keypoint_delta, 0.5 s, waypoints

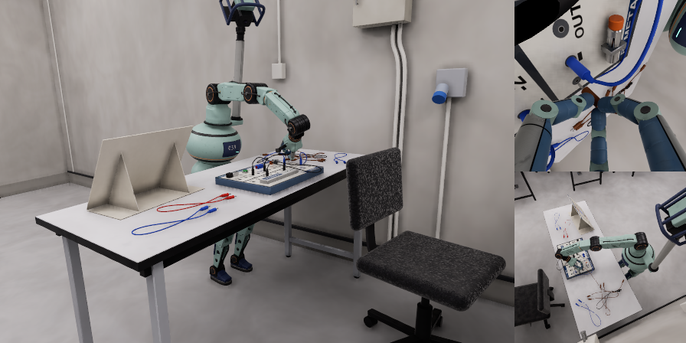R 144 333 1779, -11 62 78, -9 -78 61, 5, tips 0 -17 147, 7 2 143, -7 2 143. Base. Camera 1174, -1 23 97, 100 3 0

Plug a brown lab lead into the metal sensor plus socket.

R498512497500486512501493504i490499495m509498495 B500500500
